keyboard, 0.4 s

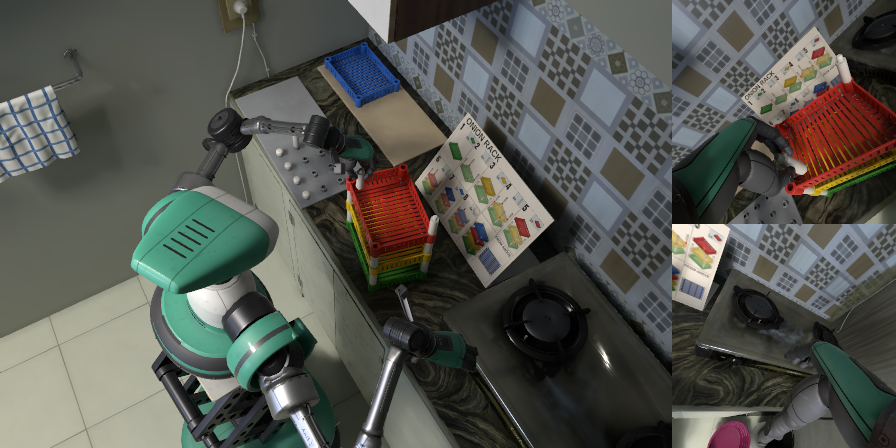R 217 1296 486, 0 100 1, 99 0 11, 96, tips 15 -12 123, 21 106 124, 4 106 125, -13 107 122, -28 104 102. L 45 1264 971, 0 100 1, -94 1 -34, 13, tips 15 -34 124, 24 -62 125, 6 -63 125, -10 -43 56, -22 -42 51. Base. Camera 2438, -1 84 54, 100 1 0

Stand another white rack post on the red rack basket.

L> d22 r4 s92 e6 x13
